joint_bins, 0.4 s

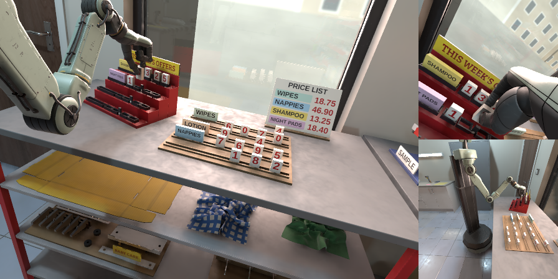R joints -49 24 116 -23 -93 19, 533 411 1023, 23 8 -97, 92 32 24, 1, tips 19 41 149, 22 68 150, 8 53 78, -13 50 69. Torso joints 624. Base. Camera 173 -541 1269, 55 70 -46, 82 -56 14

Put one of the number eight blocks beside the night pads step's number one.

124 126 123 124 133 133 0 128 128 128 128 128 128 128 128 128 128 128 128 128 128 128 128
